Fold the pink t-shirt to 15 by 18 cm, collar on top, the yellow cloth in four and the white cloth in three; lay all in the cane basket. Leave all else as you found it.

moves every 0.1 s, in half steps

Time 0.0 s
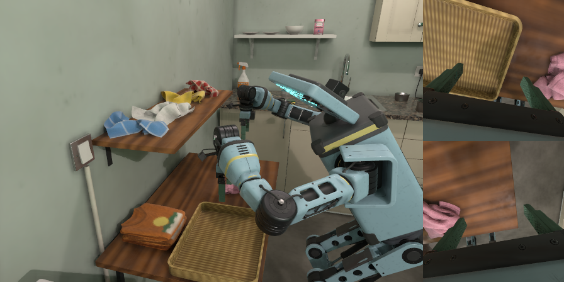C522 R538635600500600500524500597110e593613643 L509644478500600499524501597110e540622416

R500500500500500500460
R499500496500498500460
R500502492500496500460e497492497
R499506481500490500460e499486498
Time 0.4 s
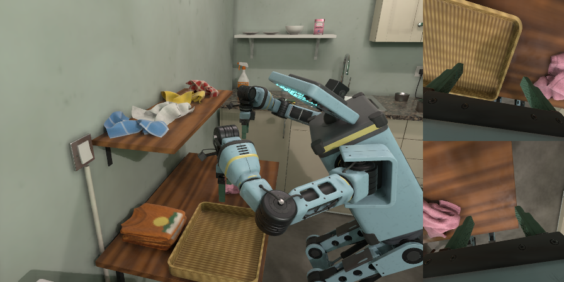C522 R537636599500600500522500598072e593612643 L509644478500600499524501597110e540622416

R501508469500482500471e495480494
R500510458500476500500e489478488
R497514451500474500500e486480485
R499514448500472500500e481478480
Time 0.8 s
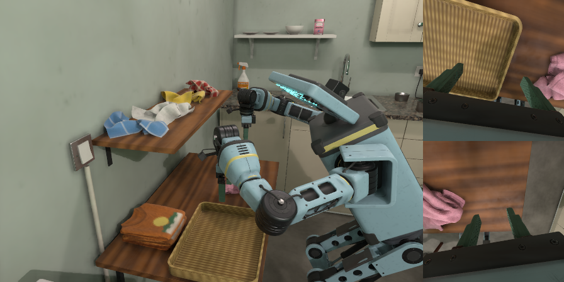C522 R537638589500600500504500600050e590608640 L509644478500600499524501597110e540622416

R499514448500470500500e481478480
R499514448498470499500e481478478
R499514448498472499500e480484475 Le501496498
R499514448500472500500
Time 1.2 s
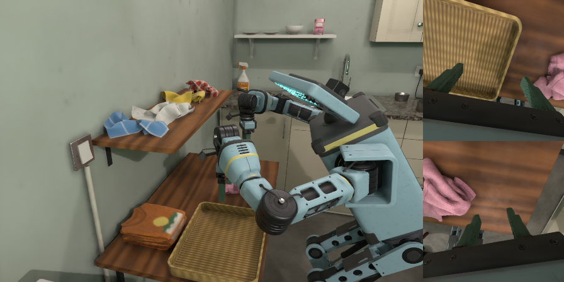C522 R537642578500600500482500598050e586603636 L509645478500600499524501597110e541621416

R499514448500472500500
R499512448500470500500
R499514448500470500500
R499514448500472500500
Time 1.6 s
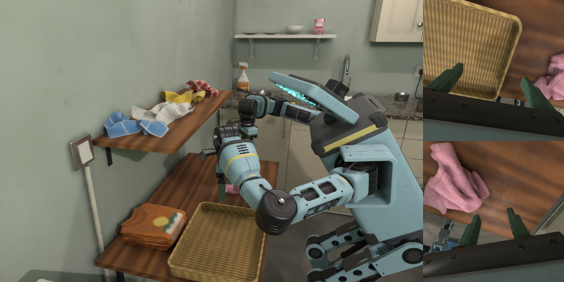C522 R536644566500600500460500592050e580605629 L509644478500600499524501597110e541622416

R499514448500472500500
R499514448498472499500
R499514448498472501500e478504467
R499514448499470502500e479502465
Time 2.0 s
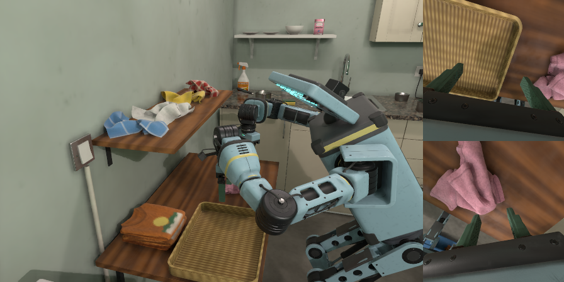C522 R536647555500600500441500581050e574606621 L509644478500600499524501597110e541621416

R499514448500470500500e478500460
R499516448500472500500
R498514449500472500500
R499514452500472500500
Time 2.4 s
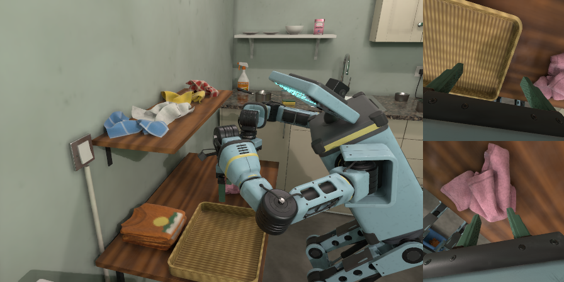C522 R535651543500600500425500566050e569607612 L509644478500600499524501597110e541621416

R498512456500476500500
R499508466500482500500
R500504479500488500500
R499502489
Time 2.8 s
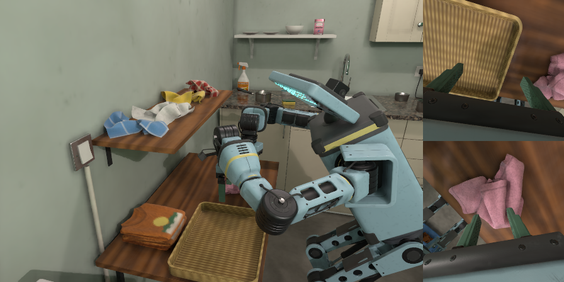C522 R535652537500600501417500556050e567608606 L509644478500600499524501597110e541621416

hold
hold
R500500500499500502485
R501500498
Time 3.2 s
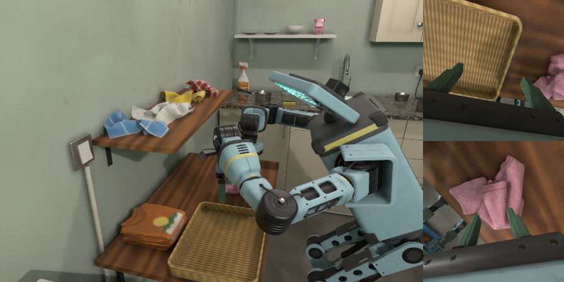C522 R535652536499600500417499556043e567608606 L509644478500600500524500597110e541621416

R502500494503500505500
R504502487507500510500
R506502481511500518500
R504502478513498520500
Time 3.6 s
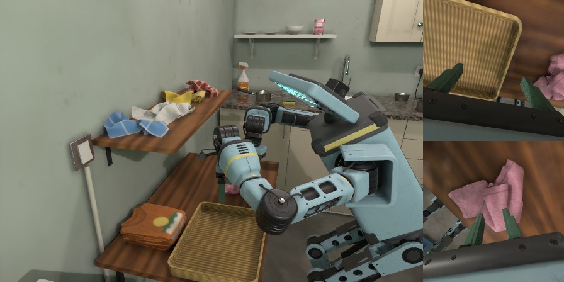C522 R535653533490599507418488556035e566606603 L509644478500600500524500597110e541621416

R505504476514498523500
R502506478516500523500
R501506482516500525500
R501508484514500525500e497476466
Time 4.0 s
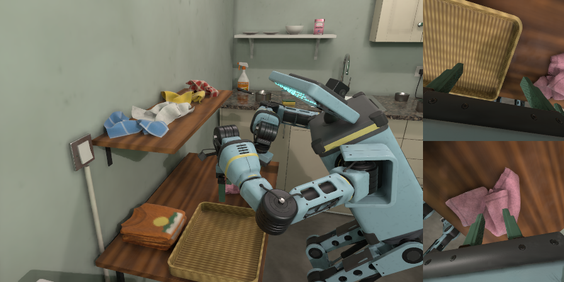C522 R536654529472594518422467553035e564603596 L509644478500600500524501597110e541621416

R500510485514500523500e497480466
R500510487516500523500e497486462
R499510489516498525500e500474463
R498514491516498525500e504464457
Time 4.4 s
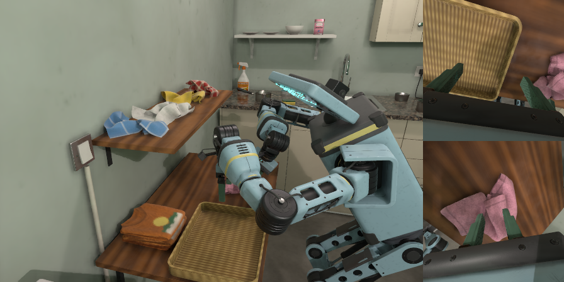C522 R536656526455585528429447547035e564598587 L509644478500600500524500597110e541621416

R497516495516500523500e503474461
R496516499514500523500e501490461
R493520502514500523500
R493528502513500520500
